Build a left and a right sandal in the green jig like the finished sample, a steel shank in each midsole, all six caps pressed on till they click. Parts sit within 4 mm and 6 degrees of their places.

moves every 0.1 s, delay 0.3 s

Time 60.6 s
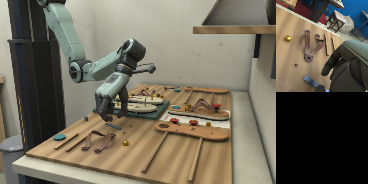C515 R484578448500600500431500428011t522534629i524575630m508553590r487548579e441547527

Rt500501500i500500501m499500500r500500501e497484503
Ri500500501r500500501e497483503
Rt500501500i500502500m500500501e497482502
Rt500501500i500501500e498482502
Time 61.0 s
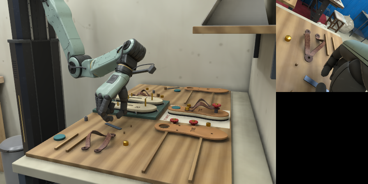C515 R484578448500600500431500428007t522537628i524573630m508553589r487548579e440540528

Re498483502
R500500500e499484501
Re499485501
R500499500e499487501
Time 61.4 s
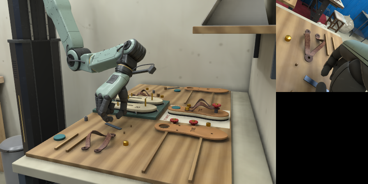C515 R484578448500600500431500428007t522538629i524575631m508553589r487548580e438532530

Re500490500
hold
hold
hold
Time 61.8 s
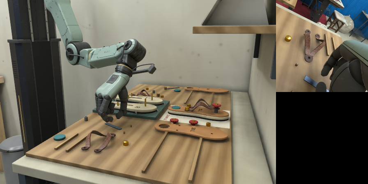C515 R484578448500600500431500428007t522538629i524575631m508553589r487548580e438526530

hold
R500505501
R499510501
R499512501
